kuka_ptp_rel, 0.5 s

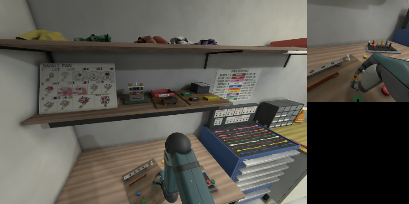R joints -12 50 134 -57 54, 517 132 48, 31 56 -77, 88 -48 0, 11, tips 15 28 124, 15 64 125, 6 44 70. Torso joints 704. Base. Camera 32 170 872, 92 -4 -39, -4 -100 0

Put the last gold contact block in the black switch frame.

PTP_REL {A1 9.79, A2 0.37, A3 -10.35, A4 9.97, A5 0.22}
GRIP(0.0)
SET_middle({middle_x 0.1, middle_y 0.1, middle_z -4.7})
